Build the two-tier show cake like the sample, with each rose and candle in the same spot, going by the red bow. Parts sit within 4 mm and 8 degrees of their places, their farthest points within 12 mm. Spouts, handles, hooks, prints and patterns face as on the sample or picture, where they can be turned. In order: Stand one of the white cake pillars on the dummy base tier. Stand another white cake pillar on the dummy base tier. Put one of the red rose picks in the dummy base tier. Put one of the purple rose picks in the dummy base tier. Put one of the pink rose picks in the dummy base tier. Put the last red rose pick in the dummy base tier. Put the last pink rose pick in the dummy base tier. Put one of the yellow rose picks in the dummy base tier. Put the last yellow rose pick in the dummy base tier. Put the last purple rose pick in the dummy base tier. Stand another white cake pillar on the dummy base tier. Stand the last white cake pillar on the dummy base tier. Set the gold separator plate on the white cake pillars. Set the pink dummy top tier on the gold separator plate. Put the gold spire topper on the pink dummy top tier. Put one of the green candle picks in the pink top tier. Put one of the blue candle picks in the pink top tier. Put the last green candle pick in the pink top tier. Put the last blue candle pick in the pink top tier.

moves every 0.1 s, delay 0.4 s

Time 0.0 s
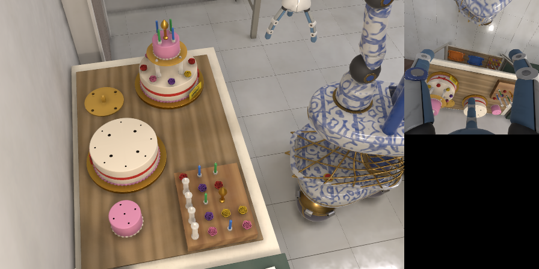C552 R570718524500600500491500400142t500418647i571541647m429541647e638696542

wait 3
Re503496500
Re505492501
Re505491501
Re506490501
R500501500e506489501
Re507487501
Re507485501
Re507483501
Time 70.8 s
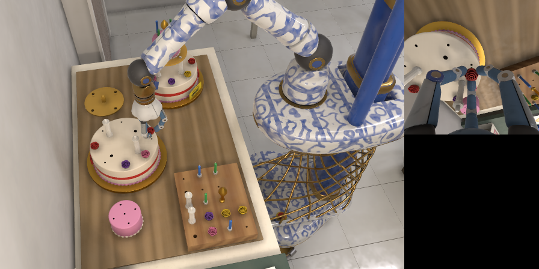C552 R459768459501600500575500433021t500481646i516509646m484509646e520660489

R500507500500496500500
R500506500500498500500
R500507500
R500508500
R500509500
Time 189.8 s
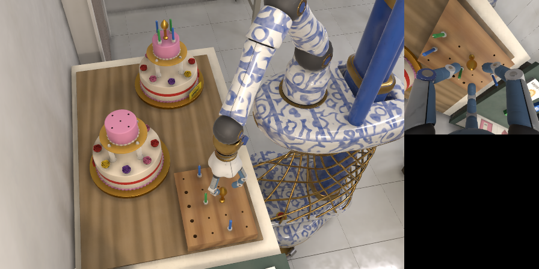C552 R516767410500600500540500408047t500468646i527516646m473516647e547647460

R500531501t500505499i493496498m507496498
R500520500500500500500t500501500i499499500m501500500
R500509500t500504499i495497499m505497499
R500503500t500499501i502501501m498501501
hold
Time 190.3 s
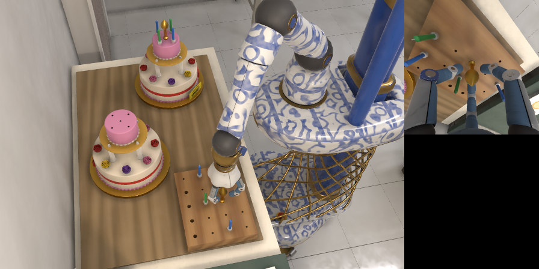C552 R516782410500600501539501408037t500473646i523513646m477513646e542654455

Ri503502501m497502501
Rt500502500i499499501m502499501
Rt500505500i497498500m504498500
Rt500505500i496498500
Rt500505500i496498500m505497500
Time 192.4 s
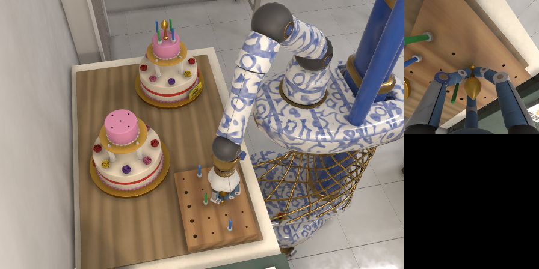C552 R516786410500600501539501408005t500490646i510506646m491505646e540657452

R500489500
R500477501
R496462503500502500500
R490451506500505500500
R478450512500507499500
R466454518500508499500
R456460523500509500500
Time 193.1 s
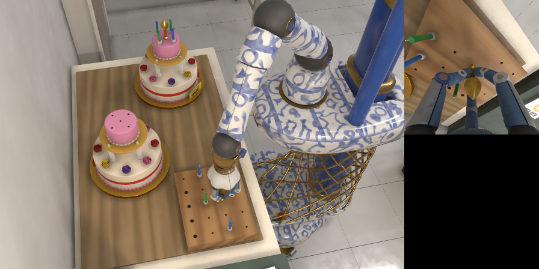C552 R516782410500600501539501408004t500491646i510506646m492505646e542654454

R452466526500510500500
R450471527501510500500
R448474527501511500500
R448475527500511500500
R448474528500511500500
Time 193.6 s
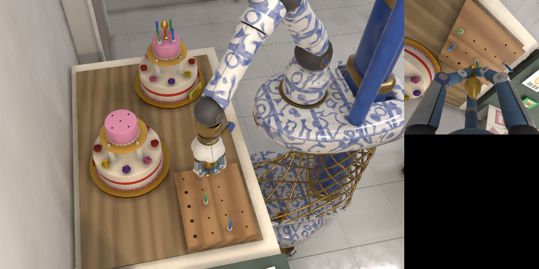C552 R502756417500600500527500404004t500491646i510506646m492505646e546645467

R448473528500510501500
R448474527500510501500
R448475527500510500500
R449477527500509500500
R454483524500507501500
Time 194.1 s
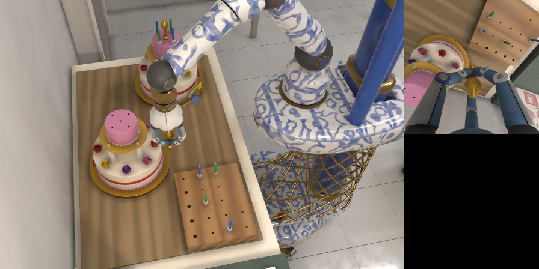C552 R474741432501600500507500400004t500491646i510506646m492505646e537648473

R462490520500505501500
R475499513
R486507507500501501500
R495508502
R499507500
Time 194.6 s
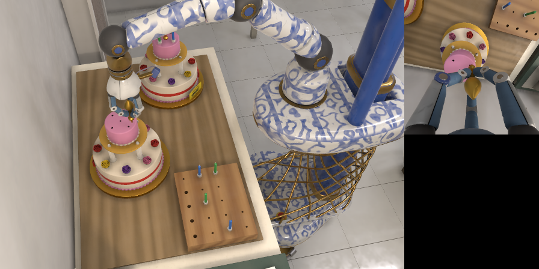C552 R447728445501600500491500400004t500491646i510506646m492505646e522660476

hold
Rm515492491
hold
hold
R500500500
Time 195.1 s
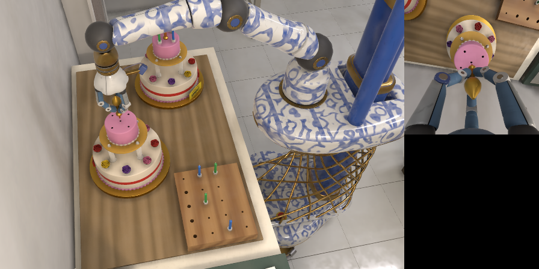C552 R440730449500600500488500401004t500491646i510506646m492505646e517667476

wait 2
R500503500
R499507501
R499509501
R500509501
R500510500
R500511500
R499513500
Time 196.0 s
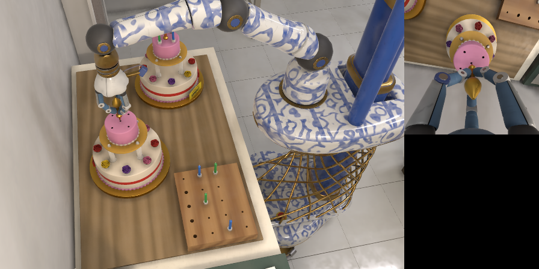C552 R439732449500600500488500401004t500491646i510506646m492505646e516667476

R499513500
R500510500
hold
hold
hold
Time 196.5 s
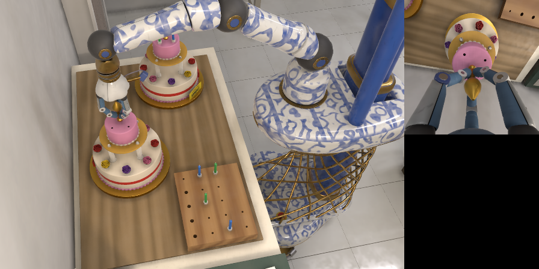C552 R439737449500600500488500401004t500491646i510506646m492505646e516668476

R500501500t500506497i492495495m508496496
R500499500t500501500i499500500m501500500
Rt500499500i501500500m499500500
Rt500498500i501501500m499501500
Rt500498499i501501499m498501499
Rt500498499i502501499m498501499
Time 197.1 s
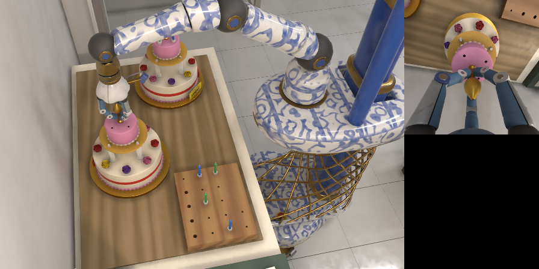C552 R439738449500600500488500401005t500490646i511506646m491505646e516668477

Rt500491500i507504500m492504500
Rt500487501i511506501m489506501
Ri508505501
Rt500494500
Rm497502500
R500498500t500501500i499500500m501499500
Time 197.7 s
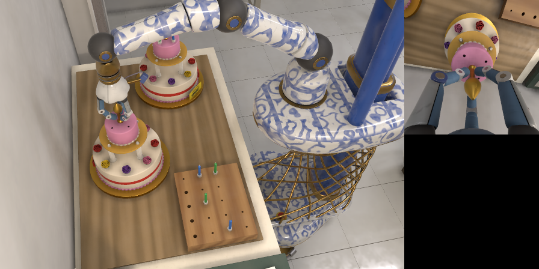C552 R439738449500600500488500401011t500487646i513507646m489507646e516668476

R500490500t500505499i495497498m506496498
R500479500t500502500i498499500m502499500
R501464499t500502500i496498499m504498499
R505456497t500499501i501500501m498501501
R522475486
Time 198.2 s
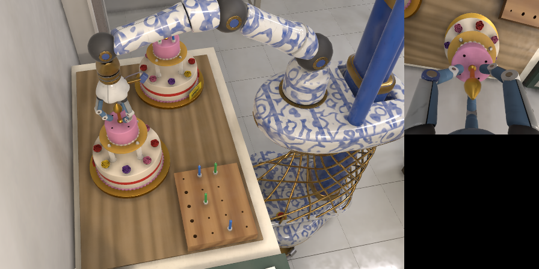C552 R439738449500600500488500401035t500475646i522513647m478513647e516668476

R539503474500500499500
R546521469
R545529469499500499500e530476491
R544532471
R544532471
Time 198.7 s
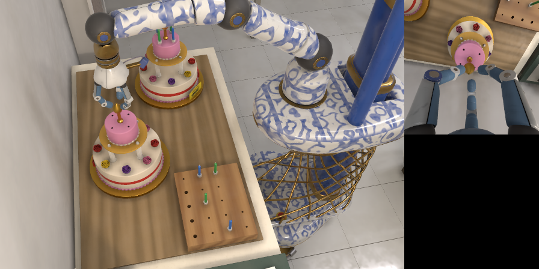C552 R443723447500600500488500401029t500477647i519511646m481511647e520663476

R543533472499500499500
R543533471498500499500
R543533471
R543532471
R542534472499500499500
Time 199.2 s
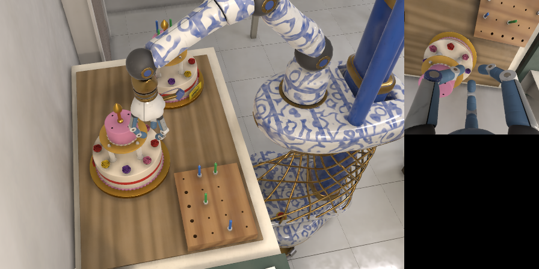C552 R467738431500600499488499401030t500477647i520511647m480511647e535651471

R540534474
R533531478498500500500
R526527482
R517521489
R509515494
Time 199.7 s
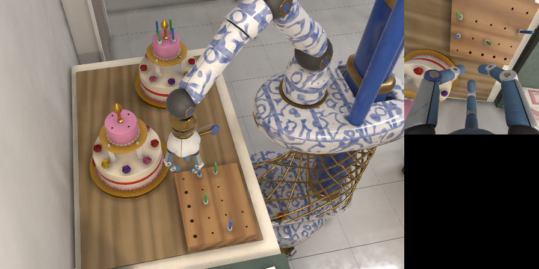C552 R491756416501600497488497401030t500477647i520511647m480511647e541649464

R503509498
R501506500
R500503500
hold
hold
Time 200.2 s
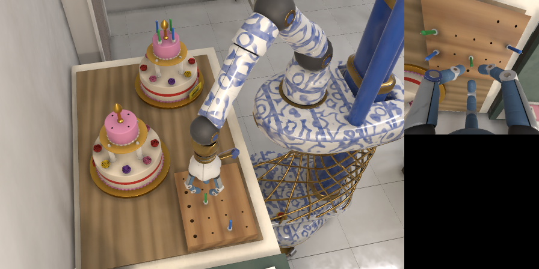C552 R503770408501600496488496401030t500477647i520511647m480511647e541652458

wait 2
R499505501t500506500i495497500m505497500
R499511501
R499517500500500499500t500502499i498499499m502499499
R500520500t500505498i493496497m507496497
R500516500t500501500i499500500m501499500
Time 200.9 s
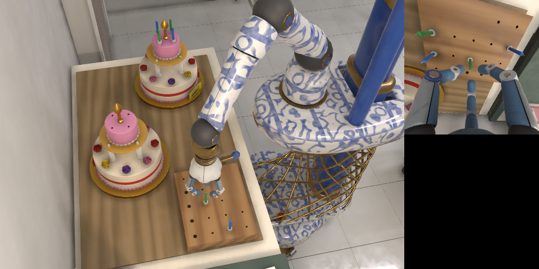C552 R504771407501600495488496401030t500477647i520511647m480511647e541653457

R500511500i500500501m500500501
hold
hold
hold
R500500500
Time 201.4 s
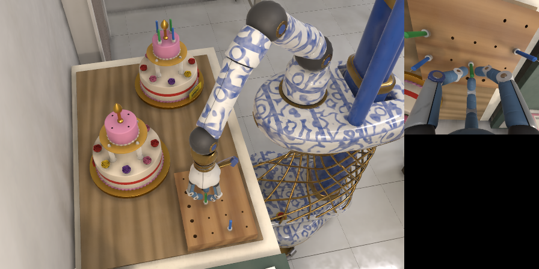C552 R503780408502600496488496401015t500484646i513507645m487507646e537658454

hold
Rt500505500i496498500m505498500
hold
Rt500505500i495497500m505497500
Rt500505500i495497500m505497500
Rt500505500i495497500m505497500
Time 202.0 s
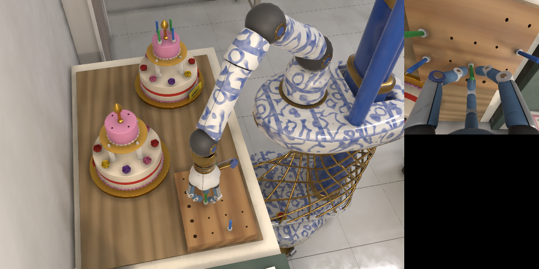C552 R503781408502600496488496401018t500483647i515508647m485508647e537658454

Rt500501500i499499500
Rt500504497i494496496m506496496
Rt500508495i489493492m511494492
Rt500512493i485492490m514492490
Rt500511494i486493491
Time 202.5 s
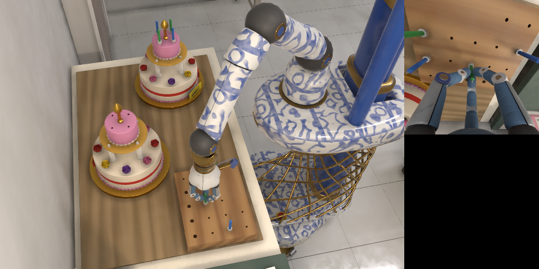C552 R503781408502600495488496401005t500490647i510506648m491505648e537658454

hold
hold
R501490500
R500479501
R497467503500505500500
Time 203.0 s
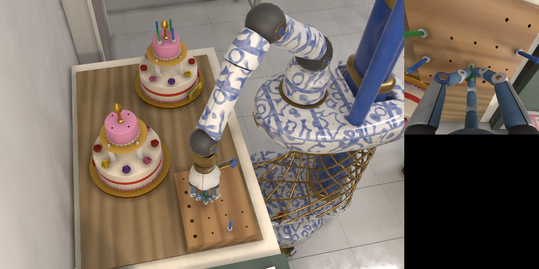C552 R503781408502600495488496401003t500490646i508505646m492504646e537658454

R490458505500510500500
R478456511500516500500
R467459518500522500500
R460463521500526500500
R458465522500527500500
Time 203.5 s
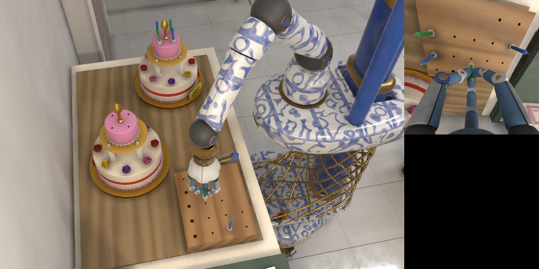C552 R502770408502600495483495402003t500490646i508505646m492504646e540654457

R457466522500528500500
R458467523501529500500
R458468522501530500500
R458468522500530500500
R458468522500530501500
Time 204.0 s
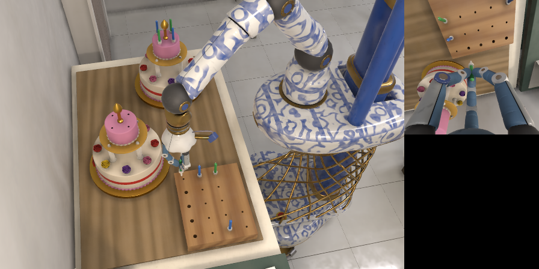C552 R485751417500600494447495415002t500490646i508505646m492504646e542649465

R458467522500529501500
R457466522500528501500
R456467523500527501500
R456471523500525501500
R458478522499522502500
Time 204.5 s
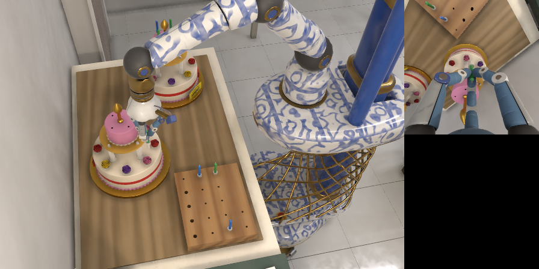C552 R460731429497600496408495461002t500490646i508505646m492504646e535652466

R470499516500515502500
R483518509500509500500
R492522503500504499500
R497517501500501499500
R500511500
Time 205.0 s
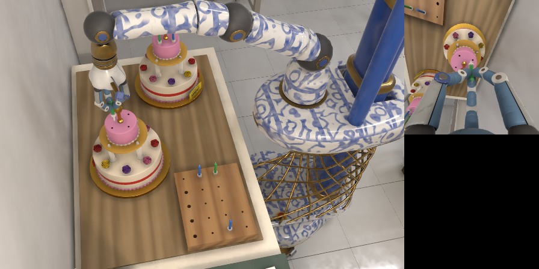C552 R437717441493600498400493506002t500490646i508505646m492504646e519668468

R500506499
R500503500
hold
hold
Ri487492492
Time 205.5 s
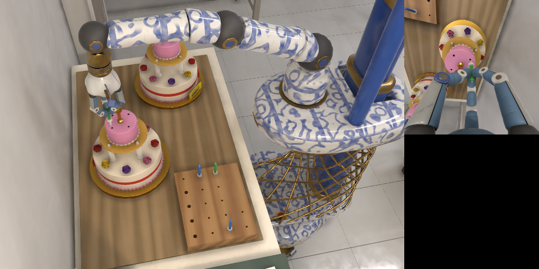C552 R435725442495600498401495512002t500490646i508505646m492504646e514674469

hold
hold
R500503500502500499500
R499507500503500498500
R499509500502500498500
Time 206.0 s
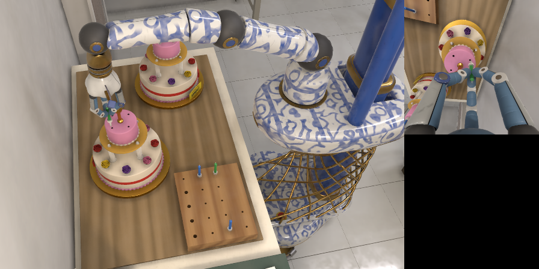C552 R434726442495600498401495511002t500490646i508505646m492504646e515674468

R500509501
R501510501
R500511500
R500513499
R500513499
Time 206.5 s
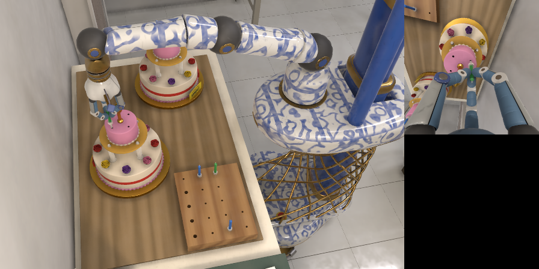C552 R434729442497600501401497511002t500490646i508504646m493504646e513678468

R500508500
R500504500
hold
hold
R500501500t500505497i493496496m506496496
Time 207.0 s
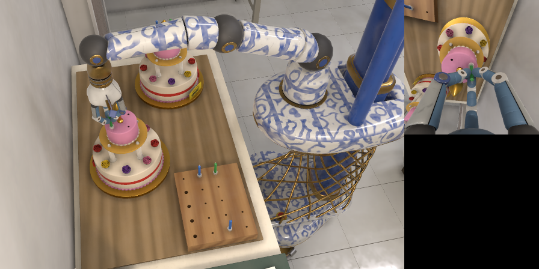C552 R434734442497600501401496511002t500491646i509504646m493504646e514676467

R500499500t500500501i499500500m501500500
Rt500499500i501500500m499500500
Rt500499500i501501500m499501500
Rt500498499i502501499m499501499
Rt500497499m498501499
R500499500t500495500i504503500m495503500
hold
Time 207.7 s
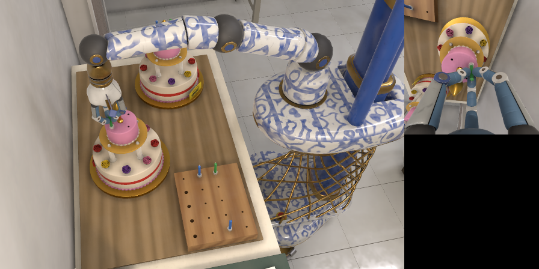C552 R434734442497600501401496511005t500489647i509505647m492505647e514676467

R500498500
R500489500
R502479500500499501500
R511470498500493501500
R523468495500486500500
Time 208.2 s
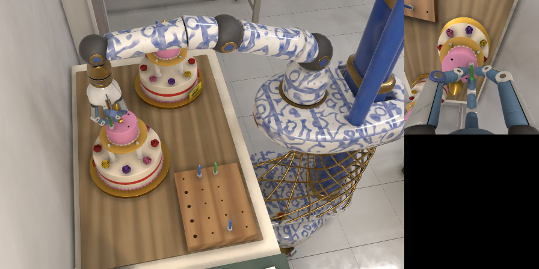C552 R434734442497600501401497511016t500484646i514508646m487508646e514676467

R536487493500479499500
R545510492500474499500e542453497
R548522491501470498500e540461500
R547524492501469498500e532471504
R544524493500468499500
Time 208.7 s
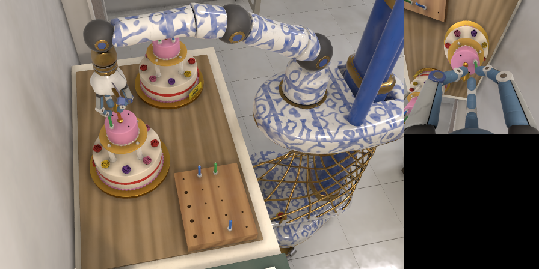C552 R439722441496600501400496501017t500483646i515509647m486508647e518669468

R543523492500468499500
R543522492501468499500
R544523492501468499500
R545524492501468498500
R546526492501468498500
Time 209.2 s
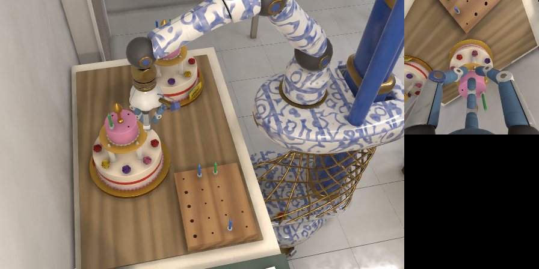C552 R465733437497600499418497443017t500483646i515509647m486508647e538649469

R542533492501469499500
R536542494501471500500
R523546496500480499500
R510544498500491499500
R502534499
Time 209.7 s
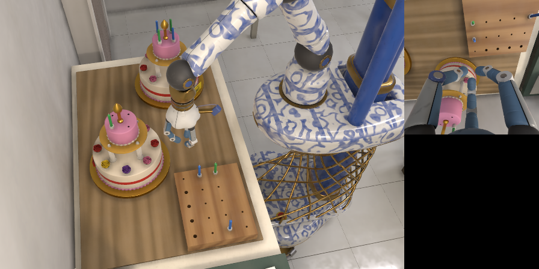C552 R490747433499600500464499407017t500483646i515509647m486508647e548642472

R501522500
R500513500
R500508501
R499504500
hold
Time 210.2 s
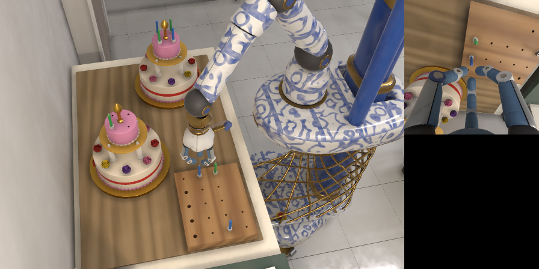C552 R498768432500600501488501401017t500483646i515509647m486508647e543646468

R500500500
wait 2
R500505501
R501511501
R501517500
R500519500
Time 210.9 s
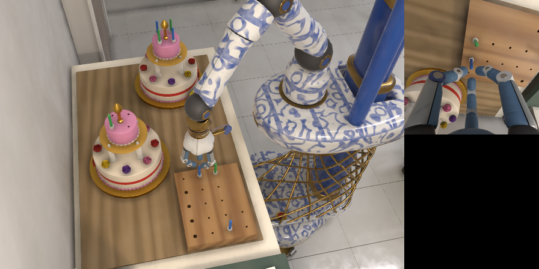C552 R498772432500600500488500401017t500483646i515509647m486508647e541648466

R500516500
R500511500
hold
R500501500
hold
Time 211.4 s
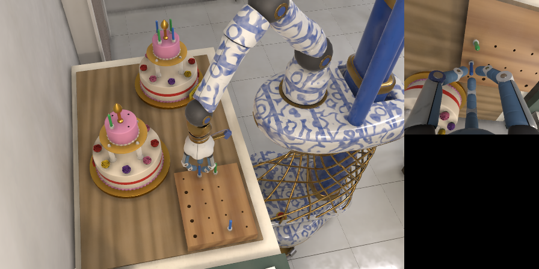C552 R498777432500600500488500401017t500483646i515509647m486508647e538651464

hold
Rt500504500i496497500m504497500
hold
Rt500504500i496497500m504497500
Rt500504500i495497500m505497500
Rt500504500i495498500m505498500
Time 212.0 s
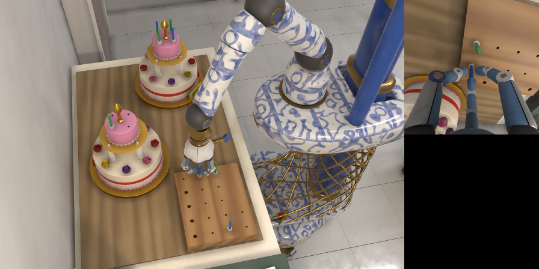C552 R498781432500600500488500401017t500483646i514509647m486508647e536653463

Rt500504500i495497500m505497500
Rt500503498i495497497m505497497
Rt500507496i490494493m510494493
Rt500510494i486492490m514492490
hold
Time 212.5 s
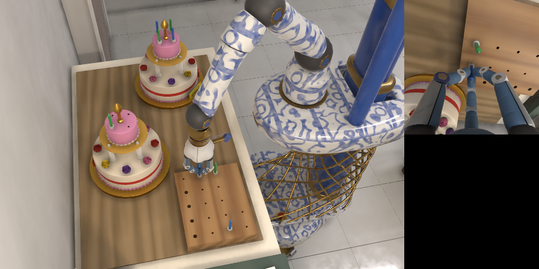C552 R498781432500600500488500401005t500489647i509505648m491505648e536653463

hold
hold
R500490500
R499478501
R493464503
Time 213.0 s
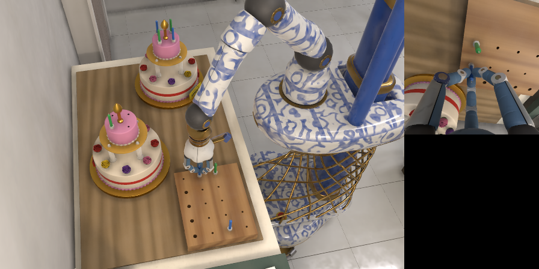C552 R498781432500600500488500401003t500490646i508504647m492504646e536653463

R485454504
R473451507
R463452509m512494492
R456455511
R454457512i488490491m511496493
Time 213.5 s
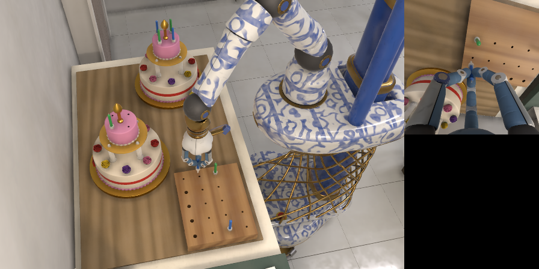C552 R496770433500600500488500401003t500490646i508504647m492503646e540649467

R453459512
R452459512t500510494i489488491m510496494
R452460512
R453461512
R458468510i489488491m510497495
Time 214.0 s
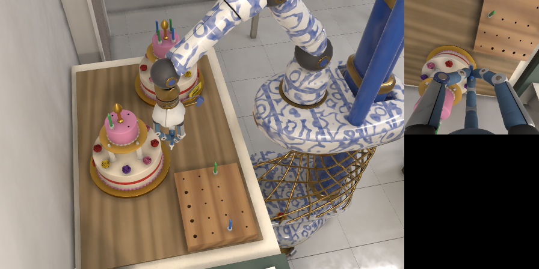C552 R478747437500600500488500401002t500489646i507506646m494502645e540646474

R464477509
R475491506
R486503504i490487491m509497495
R494507501
R498506500
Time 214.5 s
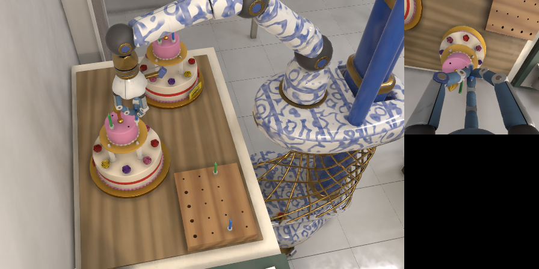C552 R452725443500600500488500401002t500489646i508506646m494503645e528655475

R500504500
R500502500
Ri489487491m507496496
hold
hold
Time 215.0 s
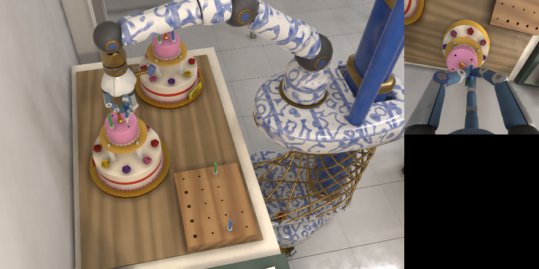C552 R446725444500600500488500401002t500489646i509505646m495503645e522661474

R498502499500500497500
R497506498500500493500m506497497
R497509499
R499509500
R501509501
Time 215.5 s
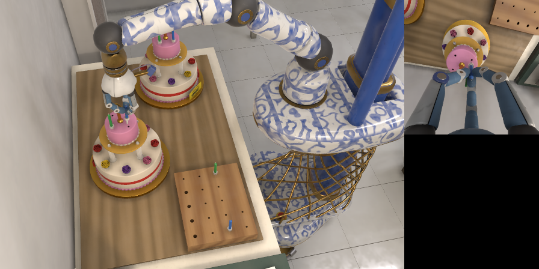C552 R446726444500600500488500401002t500489646i509504646m495503645e522661474

R501512500
R500513500
R500512500t501511494m505498497
R499508500
hold
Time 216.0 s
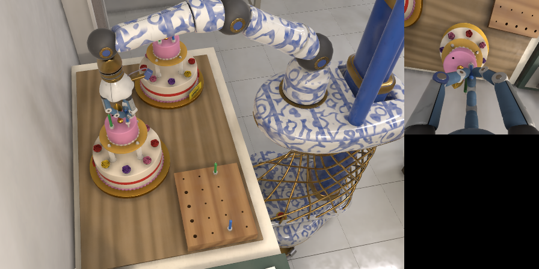C552 R446730443506600500488501401002t500489646i509504646m495503645e518667473

Rt501511494i488487490m504498498
hold
Rt501509496i490491493m503498499
R500501500t500503499i497496498m501499500
R500499500t500499500i501500500m500501500
Rt500499500i501500500m499501500
Rt500498500i501500500m498501500
Rt500498500i502501500
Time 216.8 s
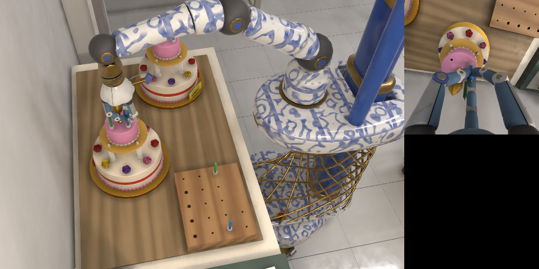C552 R445734443506600500488501401003t500489646i509505646m494503645e517667473

Rt500497500i503501500m497502500
hold
Rt500499500i503502500m495503500
R500496500t500499500m495503501
R500487500
R506479500i500501500
R520478497
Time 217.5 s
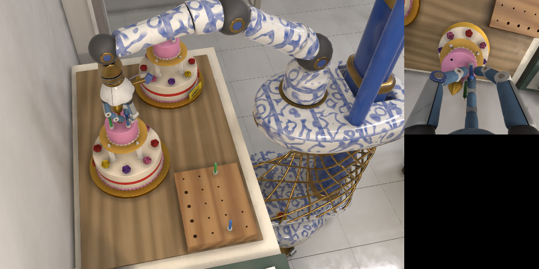C552 R445734443506600500488501401011t500484646i513506647m491505645e517667473

R535486494m499501500e532465500
R547505493500500501500
R553522492
R555528492501499501500
R556529492501499501500
